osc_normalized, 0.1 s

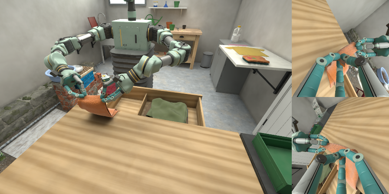R 707 -25 1010, 38 80 -47, 4 -52 -85, 0, tips 0 -4 145, 9 -2 146, -5 9 147. L 707 84 1011, 43 -72 -54, 0 -60 80, 2, tips 0 8 147, 8 -4 148, -8 -7 148. Base. Camera 1144 382 1358, -80 -19 -57, -24 97 1

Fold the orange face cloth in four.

[0.024, -0.004, -0.019, 0.000, -0.019, 0.000, 0.34, 0.000, 0.000, 0.000, 0.000, 0.000, 0.000, 0.000, 0.000, 0.000, 0.029, -0.004, -0.019, -0.001, -0.018, -0.001, 0.32, 0.000, 0.000, 0.000, 0.000, 0.000, 0.000, 0.000, 0.000, 0.000, 0.000, 0.000, 0.000]
